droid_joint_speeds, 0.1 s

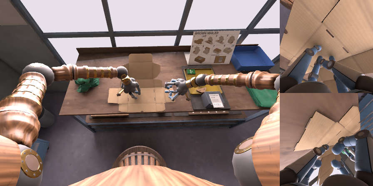R joints 57 79 -135 85 -23 30 72, 632 -242 49, 13 72 -69, 12 67 73, 15, tips 0 0 179, 34 0 132, 0 34 132, -35 0 132. L joints 32 71 -117 91 75 -51 -25, 630 25 30, 1 -26 -96, 0 96 -26, 0, tips 0 -26 162, 34 -5 189, -1 -35 190, -32 -4 190. Torso joints 480. Base. Head -2 59. Camera 102 -4 909, 52 -1 -86, -3 -100 0

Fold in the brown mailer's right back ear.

[-0.15, -0.26, 0.24, -0.69, 0.08, 0.41, -0.17, 0.92, 0.000, 0.000, 0.000, 0.000, 0.000, 0.000, 0.000, 0.000, 0.000, 0.000, 0.000, 0.000, 0.00, 0.00, 0.00, 0.01, -0.01, 0.00, 0.01, 1.00, 0.000, 0.000, 0.000, 0.041, 0.001, 0.005, 0.000, 0.000, 0.000, 0.000, 0.000, 0.000, 0.000, 0.000, 0.000, 0.00, 0.00, 0.00]
